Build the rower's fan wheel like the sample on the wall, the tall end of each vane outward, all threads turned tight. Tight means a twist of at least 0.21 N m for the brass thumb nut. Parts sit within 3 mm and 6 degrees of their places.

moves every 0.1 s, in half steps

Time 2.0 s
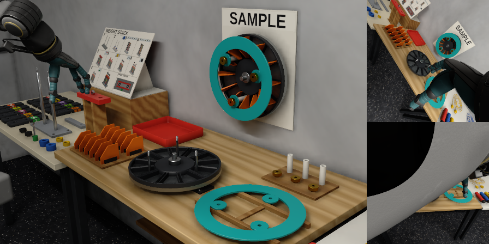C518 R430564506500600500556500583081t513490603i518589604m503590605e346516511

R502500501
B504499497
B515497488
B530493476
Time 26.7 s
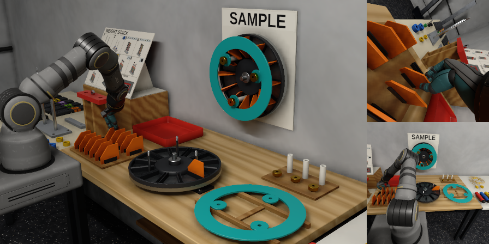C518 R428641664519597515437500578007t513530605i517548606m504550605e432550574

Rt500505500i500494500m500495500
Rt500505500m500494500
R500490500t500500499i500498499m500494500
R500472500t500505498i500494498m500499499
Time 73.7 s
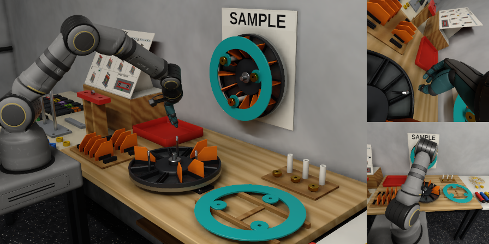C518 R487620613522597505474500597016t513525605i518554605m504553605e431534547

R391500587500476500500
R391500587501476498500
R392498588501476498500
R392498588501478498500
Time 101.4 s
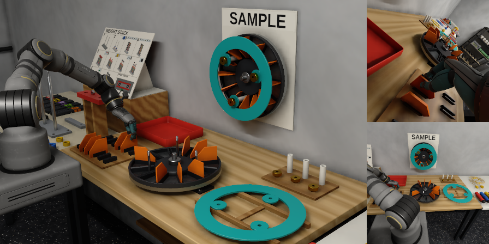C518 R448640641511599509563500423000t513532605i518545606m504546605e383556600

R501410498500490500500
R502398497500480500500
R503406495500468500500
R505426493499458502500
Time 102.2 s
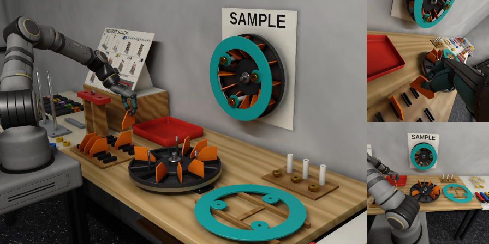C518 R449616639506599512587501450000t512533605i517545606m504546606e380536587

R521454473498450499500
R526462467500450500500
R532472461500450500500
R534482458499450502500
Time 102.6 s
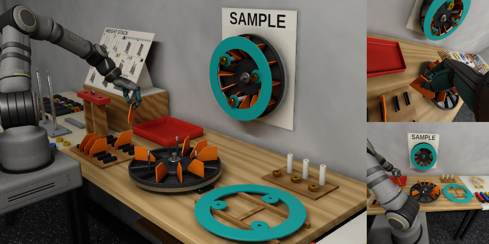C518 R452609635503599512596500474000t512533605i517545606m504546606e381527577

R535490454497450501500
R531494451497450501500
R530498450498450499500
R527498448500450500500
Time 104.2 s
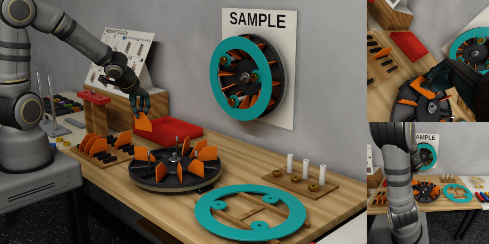C518 R460608600492600506563501578000t512532605i518545606m504546605e394516544

R494498445499448497500
R494500445498448499500
R494504445498448499500
R494506445498448499500
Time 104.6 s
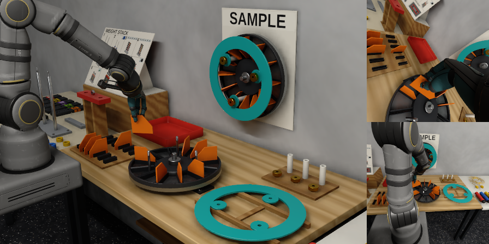C518 R459608591492600503538500593000t512532605i518545606m504546605e395517543

R494512445500450500500
R495518448500450500500
R496528453500450500500
R497540462498450499500t502507498m500499500
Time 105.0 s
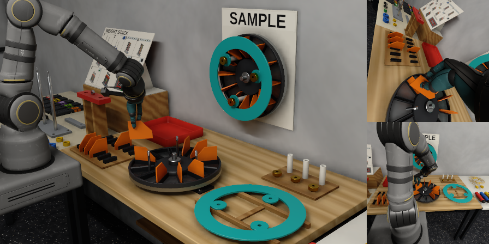C518 R458610582492600501510500599000t513532605i518545606m504546605e400518547

R497556473498452499500
R499572484498460499500
R500582493500472500500
R499582497
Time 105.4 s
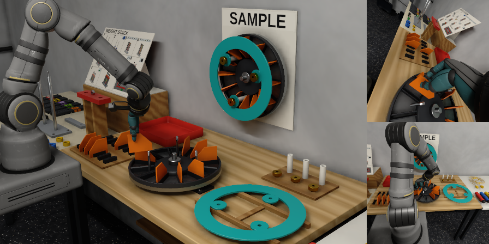C518 R458621579493600499486500599000t513532605i518545606m504546605e410522554

R501566498
R500546500
Re511510515
hold
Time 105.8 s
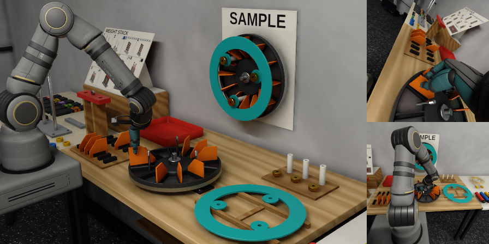C518 R458630578493600499484500599000t513532605i518545606m504546605e416526558

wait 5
R500500500
hold
hold
R501500503502506494500
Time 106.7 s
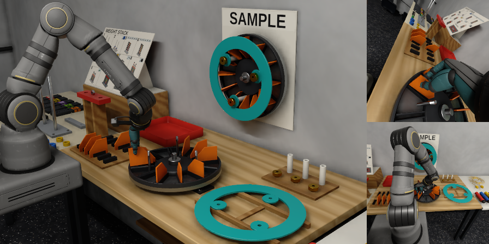C518 R457630578493600499484500599000t513532605i518545606m504546605e416526559

R499502504502512490500i500496499m500497499
R499504504502512490500
R499506502
R502510501
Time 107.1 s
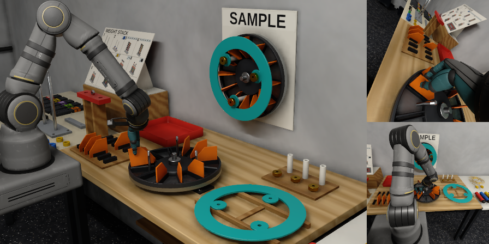C518 R457631579498600500489500599000t513533605i519545606m503546605e414525558

R502512501
R498514499
R496516499
R498516499499500504500
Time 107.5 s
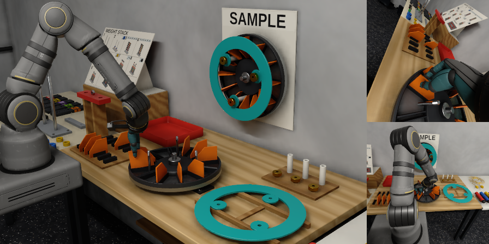C518 R457633579498600500490500599000t513533605i519545606m503546605e415525558

R504516498499500509500
R508514498498500513500
R508512498499500512500
R506508499
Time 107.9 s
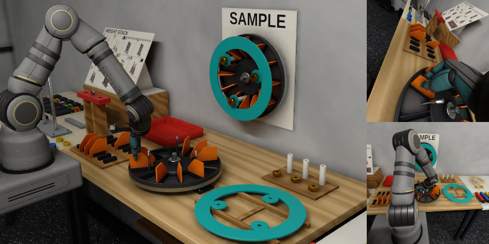C518 R458635579492600499489500599000t513533605i519545606m503546606e419528560

hold
hold
hold
Rt501503499i499498499m500499499
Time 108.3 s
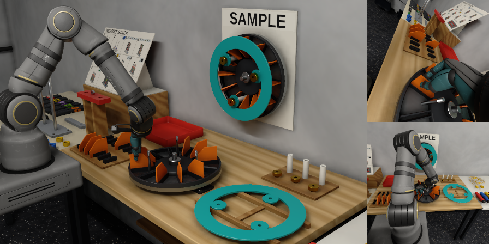C518 R458636579491600500490499599000t513533605i519545606m503546606e419529561

Rt501500500i500499500m500499500
Rt500499500i500501500m500501500
Rt500499500i500502500m500502500
Rt500498500i500504500m500503500
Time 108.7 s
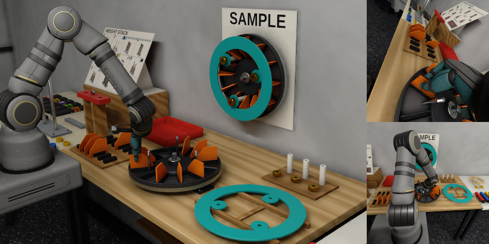C518 R458636579491600499490500599003t513530605i518545606m503547605e420529561

Rt500498500i500505500m500503500
Rt500493499i500512499m500507500
Ri500513500m500505500
Rt500497500i500509500
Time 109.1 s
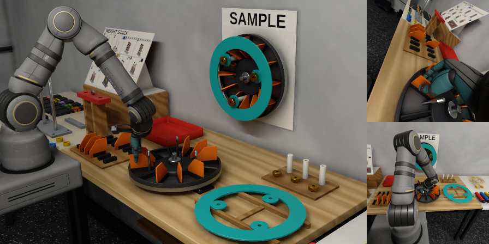C518 R458636579491600499490500599017t513525604i518555606m503553605e420529561

Ri500501499
R502488501
R502472501
R498442503498498499500
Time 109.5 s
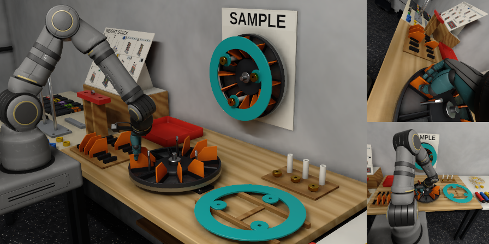C518 R458634579491600499489500599016t513525605i518554605m503554606e419528560

R491414513499494497500
R473408535500488493500
R450432565501482491500
R431464593502478490500
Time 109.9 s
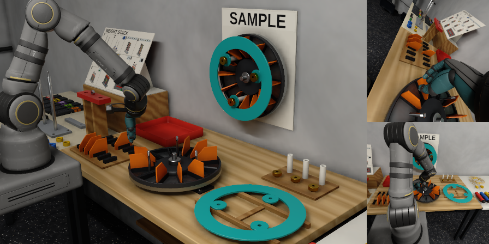C518 R453621585495600499483500598016t513525605i518554605m503554606e408521554

R420486608504476488500
R417496613505476486500
R414498613505476486500
R414500613505476486500
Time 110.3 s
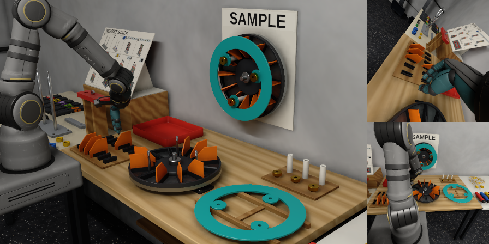C518 R440620604503600501470500595016t513525605i518554605m503554606e400519553

R414498613506474487500
R414500613506474487500
R414500613506474487500
R414500613506476487500
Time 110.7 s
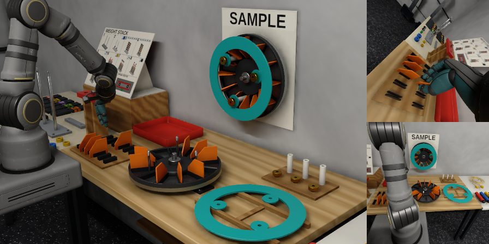C518 R426620623510599504456501590016t513525605i518554605m503554606e397519556

R417500613508476489500
R419510609508476489500e488516552
R423526604508474489500e492524565
R434544588508476489500e498530569
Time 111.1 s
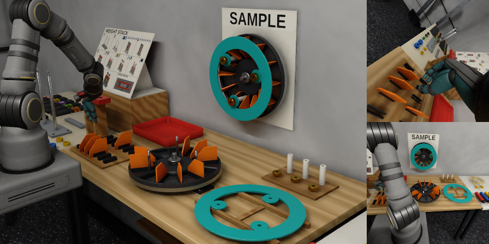C518 R412622641516598510444501583016t513525605i518554605m503554606e395521564

R452560562508480491500e508532566
R473562535507486493500
R490552515505492496500
R497534505
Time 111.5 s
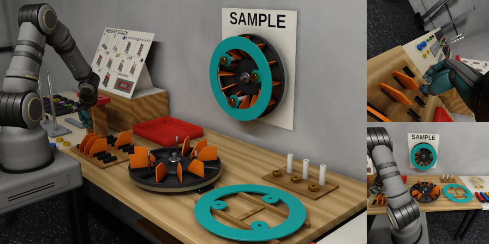C518 R407632647519597514437501578016t513525605i518554605m503554606e397526574

R501516498503498499500
R501506498
hold
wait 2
R504508498
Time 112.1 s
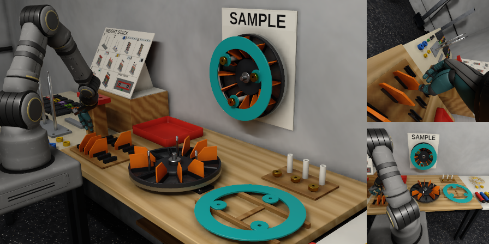C518 R407633647519597515437500578016t513525605i518554605m503554606e398527575

R506520499
R506534499
R504540501
R503536499
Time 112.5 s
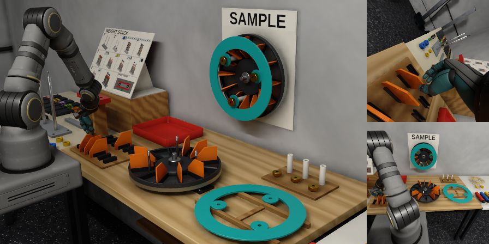C518 R408637647519597515437500577016t513525605i518554605m503554606e399529578

R503528499
hold
hold
hold
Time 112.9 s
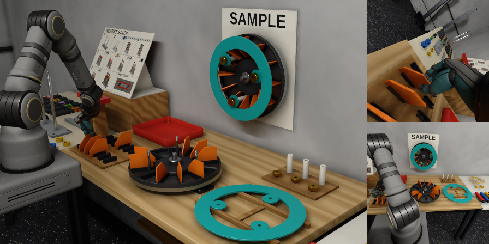C518 R408641647519597515437500578016t513525605i518554605m503554606e400531580

hold
Rt500507500i500495500m500494500
hold
Rt500507500i500495500m500494500
Rt500506500i500494500m500494500
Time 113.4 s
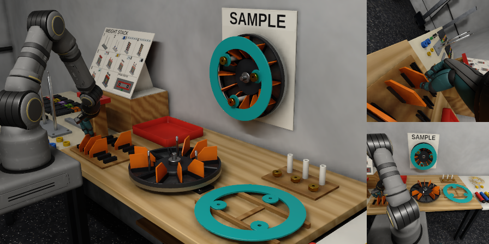C518 R408641647519597515437500578004t513532605i518549605m503548606e400531580

Rt500506500i500495500m500494500
Rt500502499i500494499m500499499
R501500498t500506498i500498499m500498499
Rt500509496i499497498m500498498
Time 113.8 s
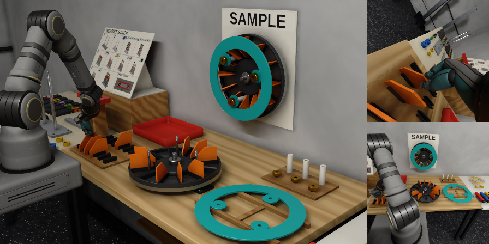C518 R408641647519597515437500578001t513533605i518546606m503546606e400531580

R501490498
R501472498t501507498
R501442498m501496499
R501408498500502500500
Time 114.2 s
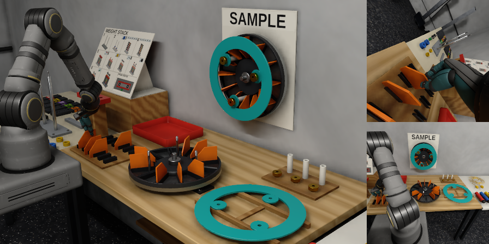C518 R408636647519597516437500577000t513533605i517546605m504546606e399529578

R509382494499508502500
R523372484497518501500
R546380469497524501500
R572400453499528502500
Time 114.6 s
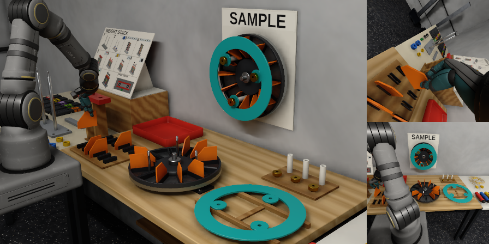C518 R412616644520597513444500583000t513533605i517547605m504545606e394521565

R592426437499528502500
R606452428499530502500
R613472425499530502500
R615488422499530502500
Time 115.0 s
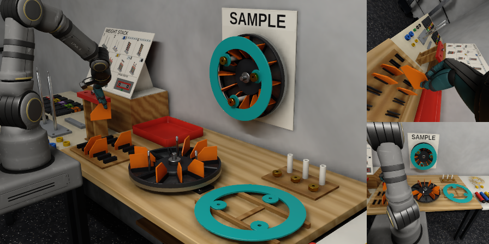C518 R429608633521597509459500591000t513533605i517547605m504545606e394518555

R618496421499528502500
R618498421499528502500
R616500420499528502500
R616500420499530502500
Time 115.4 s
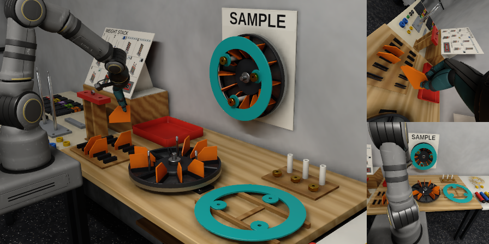C518 R445608622521598506472500596000t513533605i517547605m504545606e396518553

R616500420499530502500
R618500421499528502500
R618500421499528502500e534514521
R618500421499528502500e539518525
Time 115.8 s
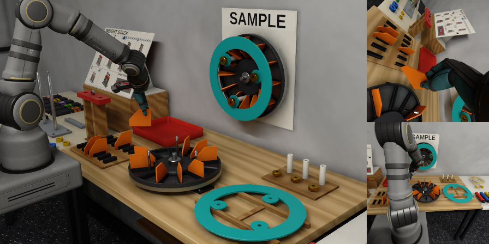C518 R464608609520598503488500599000t513533605i517547605m504545606e401519554

R616500420499530502500e543520525
R616498420499530502500t499507497e550524523
R616500420499530502500e556528522
R616500420502528501500e562532519
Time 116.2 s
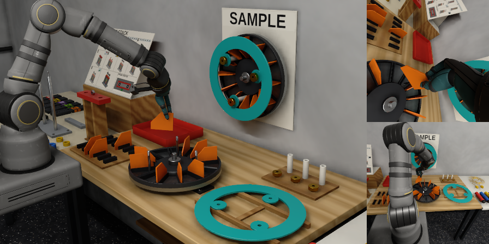C518 R486608594519598498506500600000t513533605i517547605m504545606e409523558

R616500420502528501500
R616500420502528501500
R615506422500528500500
R614518423500530500500
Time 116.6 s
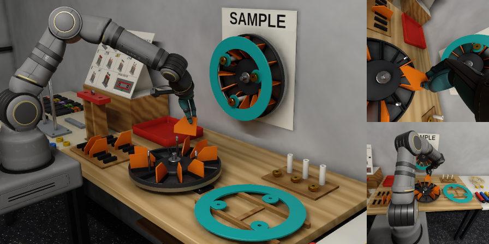C518 R505608581517598496522500598000t513533604i517547605m504545606e421529560

R597542434500528500500
R572576453500524500500
R542596471500518500500
R518600488e539546507
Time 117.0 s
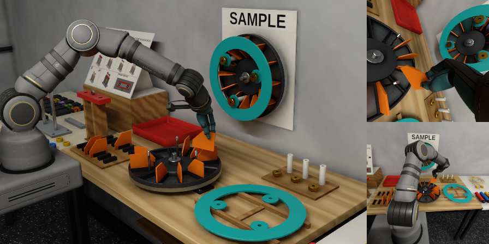C518 R516620573516599494534500594000t513533604i517547605m504545606e432539560

R506582495
R500560500
R500536500
R500518500
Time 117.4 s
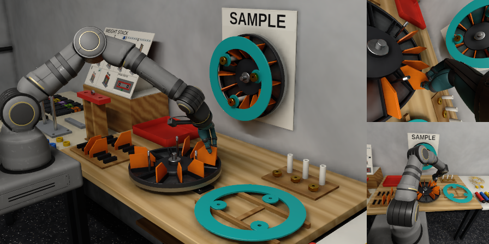C518 R517630573516598494536500593000t513533604i517547605m504545606e436544561

hold
hold
hold
R500498500499486497500
R502500501501476496500
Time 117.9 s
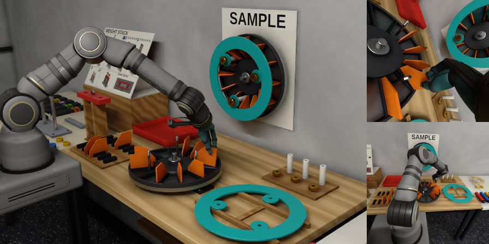C518 R517630573516598494536500593000t513533604i517547605m504545606e436544561

R502502501501476496500
R502506501
R500508500
R500512500
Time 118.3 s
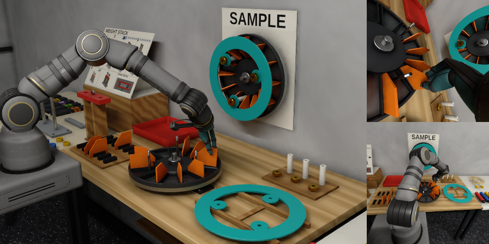C518 R517631573519598496525499597000t513533604i517547605m504545606e438546559

R501514498
R504516498
R501516498498500496500
R497516498497500491500
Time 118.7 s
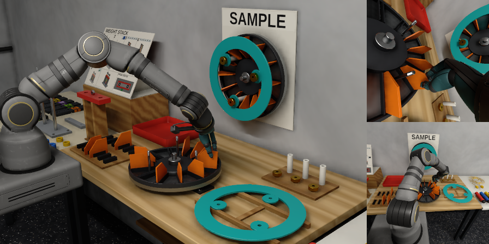C518 R517633573519598496525499597000t513533604i517547605m504545606e439547559

R493514500495500489500t500506498i500496499m500497498
R491512499495500489500
hold
hold
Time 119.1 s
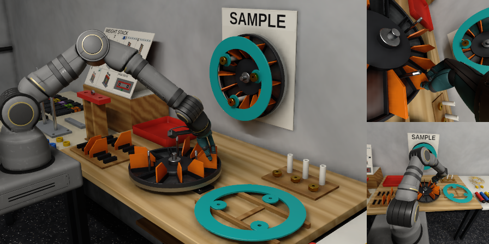C518 R516636572525597493525500597000t513533604i518546605m504545605e437545560

hold
R499500502
hold
hold
Rt500503499i500498499m500499499
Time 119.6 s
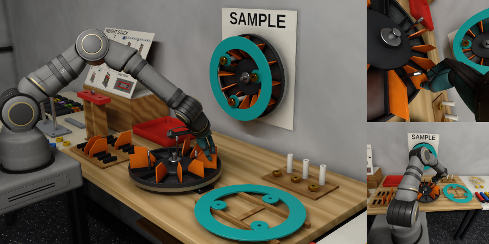C518 R516636573525597493525500597000t513533605i518546605m504545605e437545560

Rt500501500i500501500m500499500
Rt500499500m500501500
Rt500498500i500502500m500502500
Rt500498500i500502500m500503500
Rt500497500i500503500m500503500
Rt500494500i500505500m500507500
hold
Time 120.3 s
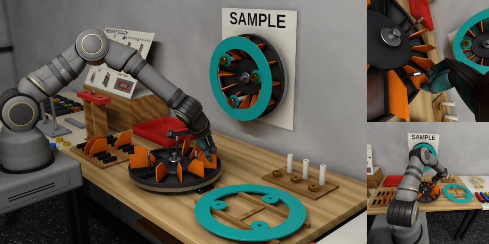C518 R516636573525597493525500597009t513529605i518551605m504550605e437545560

Rm500504500
hold
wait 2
R500488500
R500472500
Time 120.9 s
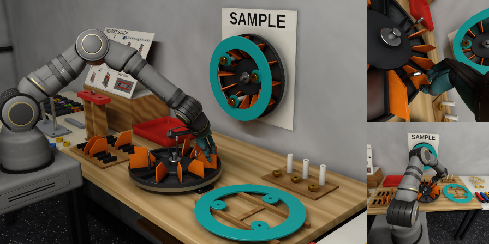C518 R516636573525597493525500597016t513525605i518553605m504554605e437545560

R498444503500496500500
R490414510500492500500
R469410530500484500500
R441432557500478500500e446450514
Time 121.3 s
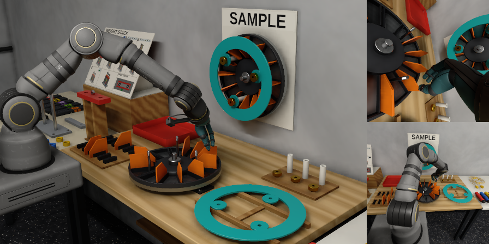C518 R515624574526596494521500598016t513525605i518553605m504554605e433539559

R417464581500472500500
R405486595501468503500
R403496598501468503500
R403500598501468503500
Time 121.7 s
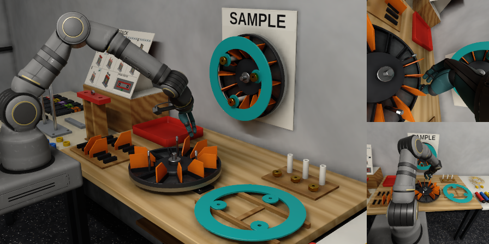C518 R500620588526597499504500600016t513525605i518553605m504554605e424533562

R401500597500468500500
R400500599500468500500
R401498597500466500500e459484518
R403500598501468503500
